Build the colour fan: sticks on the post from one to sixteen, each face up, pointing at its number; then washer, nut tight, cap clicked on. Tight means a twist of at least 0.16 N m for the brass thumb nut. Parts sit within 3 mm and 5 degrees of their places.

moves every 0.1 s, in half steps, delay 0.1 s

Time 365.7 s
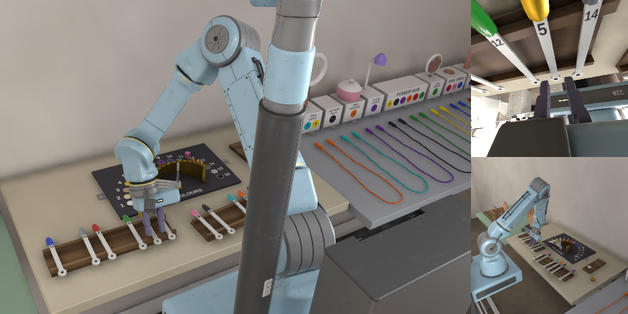C534 R469708476520591463587500549022e506595498

R508510483495500497500
R508512483495500497500
R507512489497500497500
R504512493
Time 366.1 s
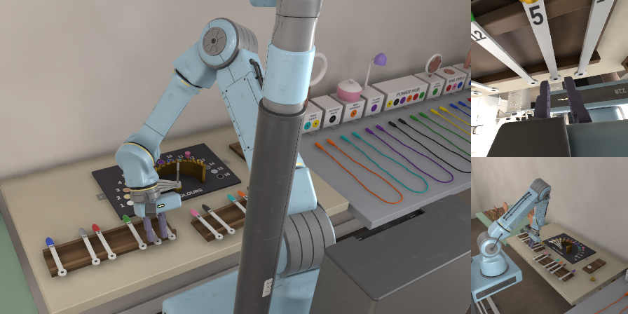C534 R471710473523589460587500549022e505597499

R500510498
R500504500
hold
R500500500500500500478
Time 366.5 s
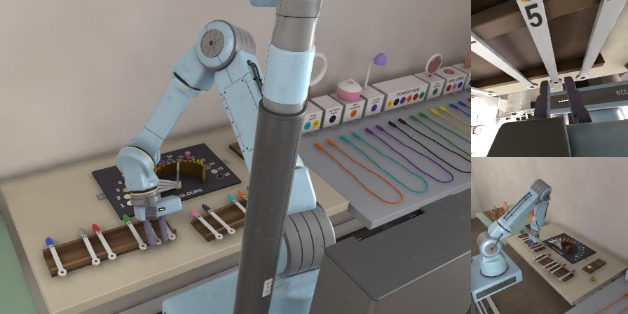C534 R472712472523588459587500549022e504598499

hold
hold
hold
hold
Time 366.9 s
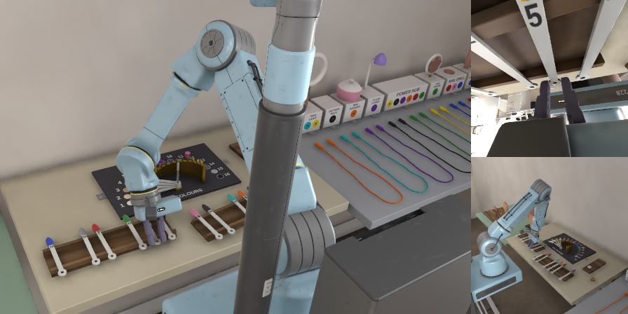C534 R471712472523588459587500549017e504598499

hold
R500490500
R500478502
R502460511500496500500e524478493
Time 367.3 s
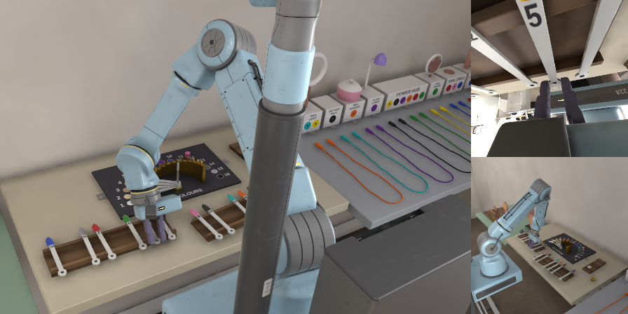C534 R471710473523588459587500549017e505598499

R505448526500488500500
R510436549498474500500
R513430570498462500500
R515436591500454500500
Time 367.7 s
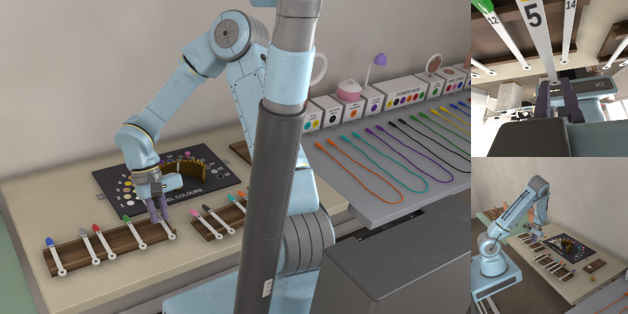C534 R473698481528588463580500561017e511591497

R518446604500452500500
R518466613500452498500
R519484619500452498500
R516496612500454498500
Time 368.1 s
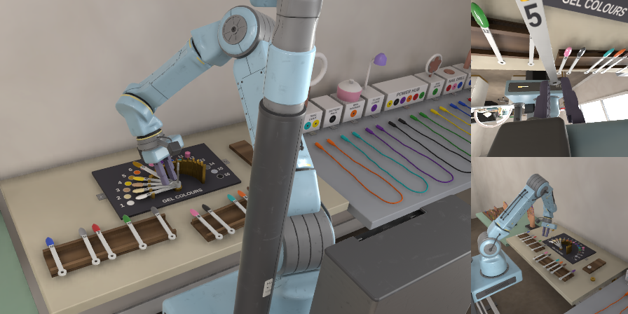C534 R477688504540588475553500585017e515589496

R514502602500460500500
R512504583500468500500
R510506564500476500500e502520519
R505510540
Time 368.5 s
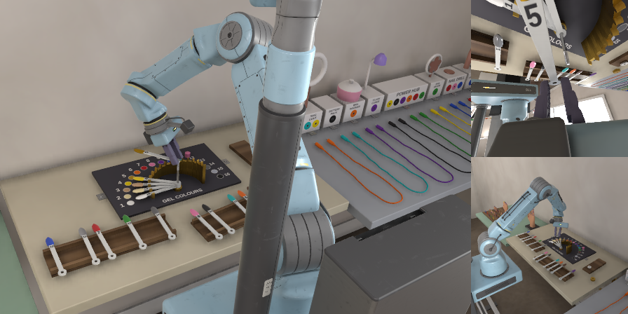C534 R480688524545588486529501596017e514593500

R502512521502496500500
R500514508
R500516502
R500512500
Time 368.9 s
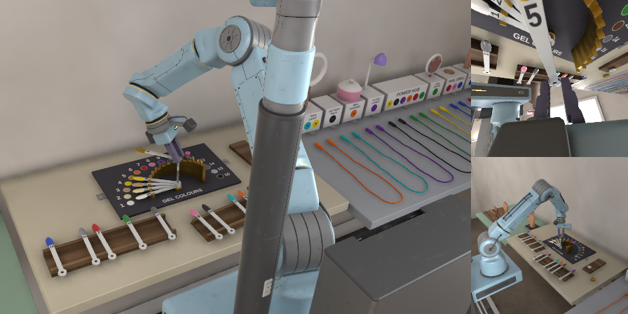C534 R480691528546588488525500597017e514596502

R500506500
hold
hold
hold
R500504500
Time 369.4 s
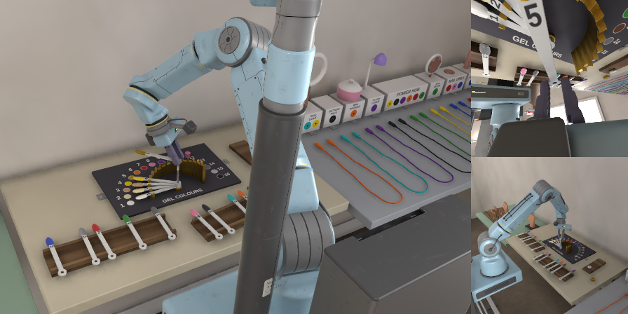C534 R480692528546588488525500597017e514597503

R500506500
R500510500
R500512500
R500518500
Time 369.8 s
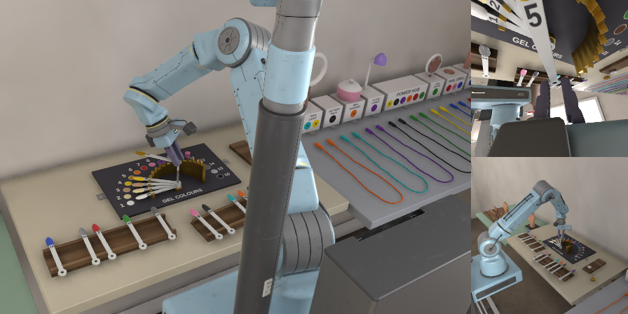C534 R480693528546588488525500597017e514598503

R500520500
R500520500
R500518500
R500514500
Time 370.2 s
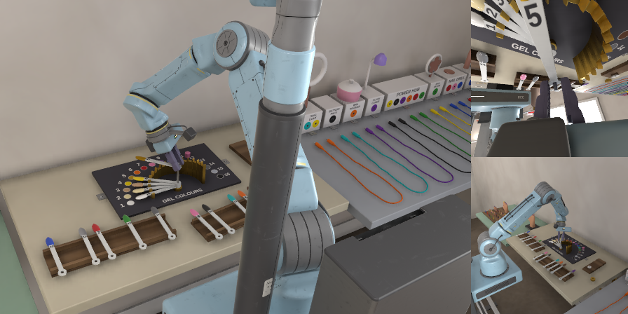C534 R480697528546588488525500597017e513600505

R500510500
hold
hold
hold
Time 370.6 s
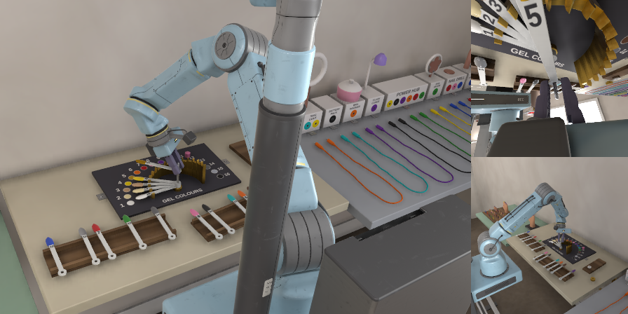C534 R480700528546588488525500597017e512601505

R500504500
R500510500
R500518500
R500522500
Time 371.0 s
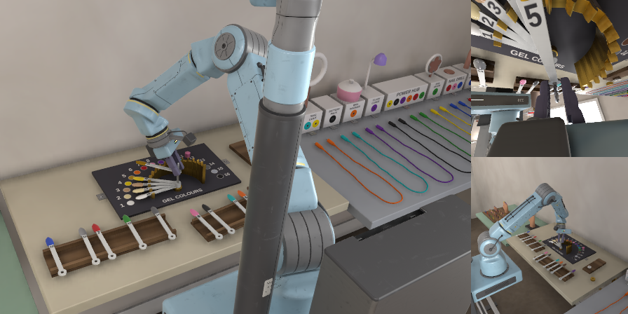C534 R480701528546588488525500597017e512602506

R500524500
R500524500
R500522500
R500520502
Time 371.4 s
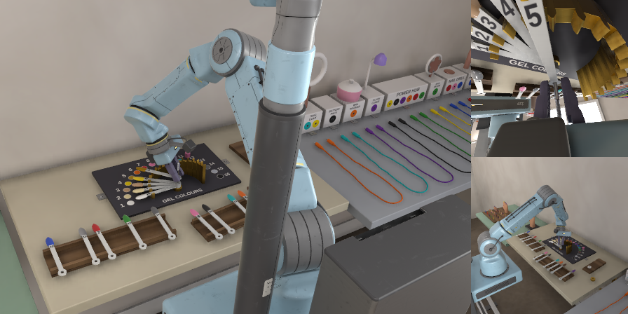C534 R480706528546588488525501597017e511605507

R500516502e500514508
R500510500e503510507
hold
hold
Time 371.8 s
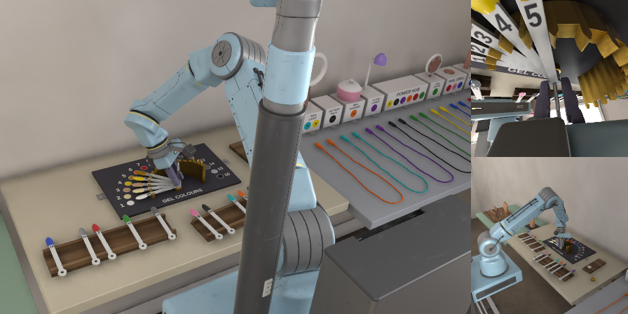C534 R480709528546588488525500597017e511608509

R500500500500500500510
R500500500500500500505
hold
hold
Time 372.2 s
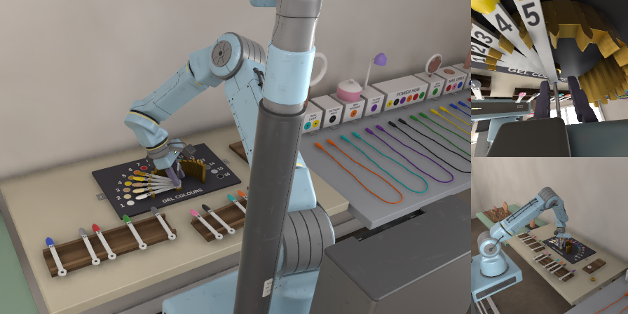C534 R480709528546588488525500597024e511608509

hold
R500498500
R498492498
R498484498
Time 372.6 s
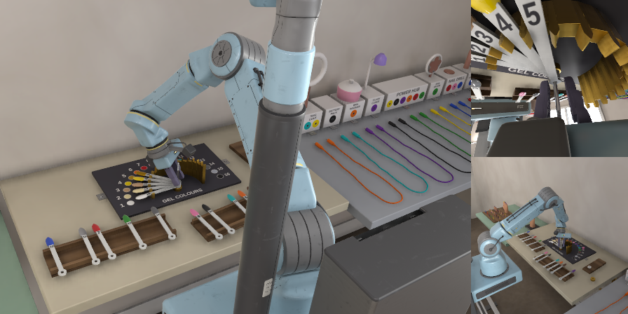C534 R480709528546588488525500597022e511608509

R500472498
R500450500
R504428499
R527422490500506500500
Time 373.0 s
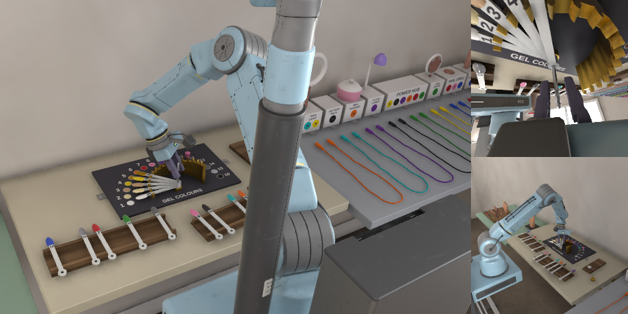C534 R480700528546588488525500597022e512603506

R558434478500514502500e557440472
R587464468502526502500e579444477
R607494460503536505500
R610516459503542505500
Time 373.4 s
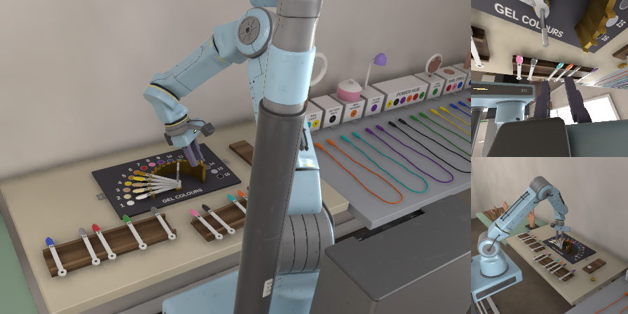C534 R494689522542589483539500592022e523590500

R610528459505542505500
R607538460505542505500
R601544461503540505500e572496498
R587544466503536505500
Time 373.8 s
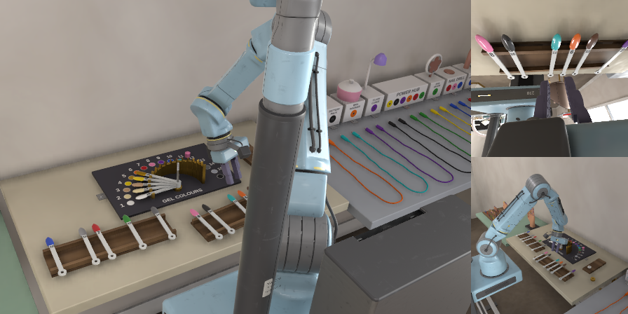C534 R518696513531591474566499575022e540584497

R576542470503532505500
R554538477502520502500
R537534482500510500500
R521526486500504500500
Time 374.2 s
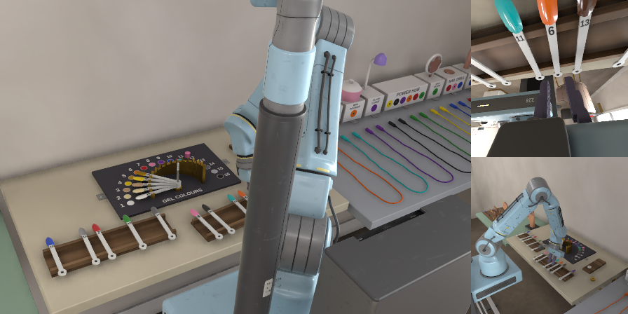C534 R533705507523593470579500561022e552585497

R510518490
R503510497
R500504500500500500500
hold
